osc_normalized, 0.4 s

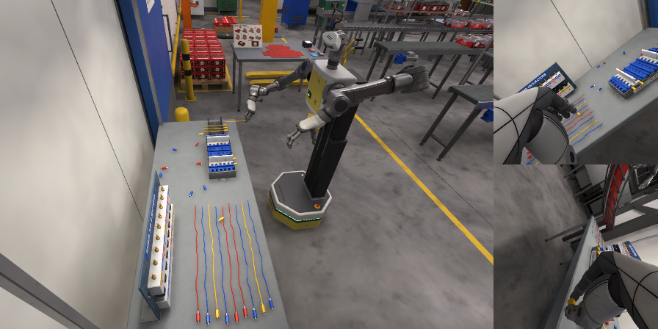R 528 -184 72, 48 9 -87, -2 100 9, 0, tips 17 39 134, 17 62 135, 7 47 74, -11 37 68. L 404 539 403, 0 0 -100, -100 0 0, 104, tips 9 10 133, 25 -112 135, 6 -113 135, -11 -113 131. Base. Camera 834 1368 1066, -16 -72 -68, -99 16 5

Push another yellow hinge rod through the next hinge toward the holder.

[-0.277, 0.491, -0.017, -0.121, -0.018, -0.008, 0.99, 0.000, 0.000, 0.000, 0.000, 0.000, 0.000, 0.000, 0.000, 0.000, 0.000, 0.000, 0.000, 0.001, 0.002, -0.001, 0.000, 0.000, 0.000, -1.00, 0.000, 0.000, 0.000, 0.000, 0.000, 0.000, 0.000, 0.000, 0.000, 0.000, 0.000, 0.000, 0.000, 0.000, 0.000]
